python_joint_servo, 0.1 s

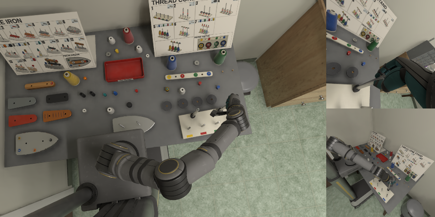R joints 118 46 51 91 -11 32 -45, 219 -487 171, -1 1 -100, 85 -53 -2, 5, tips 11 30 104, 18 47 104, 4 49 104. Torso joints 596. Base. Camera 60 -174 1095, 19 -3 -98, -15 -99 0
arm.servo_j([2.060, 0.806, 0.886, 1.587, -0.192, 0.557, -0.786])
arm.gripper.move(0.005)
arm.move_thumb(0.011, 0.030, 0.104)
arm.move_index(0.018, 0.047, 0.104)
arm.move_middle(0.004, 0.049, 0.104)
torso.move(0.596)
base.move(0.000, 0.000, 0.000)

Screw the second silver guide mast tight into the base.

arm.servo_j([1.640, 0.518, 0.388, 1.780, -0.185, 0.257, -0.082])
arm.gripper.move(0.000)
arm.move_thumb(0.015, 0.047, 0.097)
arm.move_index(0.017, 0.039, 0.101)
arm.move_middle(0.004, 0.044, 0.102)
